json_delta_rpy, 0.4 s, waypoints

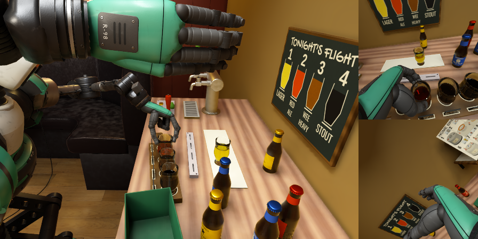R 497 -276 488, 79 61 -4, 61 -79 -6, 96, tips 15 -12 123, 21 106 124, 4 106 125, -13 107 122, -28 104 102. L 546 46 99, -1 -45 -89, -100 1 1, 42, tips 15 -17 124, 24 -74 125, 6 -74 125, -10 -43 56, -22 -42 51. Base. Camera 375 -580 509, 29 84 -46, 95 -32 3

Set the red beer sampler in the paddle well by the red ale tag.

{"right": {"position": {"x": -0.3, "y": 0.2, "z": 0.2}}, "left": {"position": {"x": -0.4, "y": -0.3, "z": -7.8}, "grip": 0.28, "thumb": {"thumb_x": 2.3, "thumb_y": -19.1, "thumb_z": -4.0}, "index": {"index_x": -1.2, "index_y": 10.4, "index_z": -2.1}, "middle": {"middle_x": -0.2, "middle_y": 8.4, "middle_z": -2.3}, "ring": {"ring_x": -0.1, "ring_y": -0.2, "ring_z": -0.1}, "little": {"little_x": 0.3, "little_y": 0.0, "little_z": -0.1}}, "base": {"forward": -0.1, "left": 0.2, "turn_left": 0.0}}
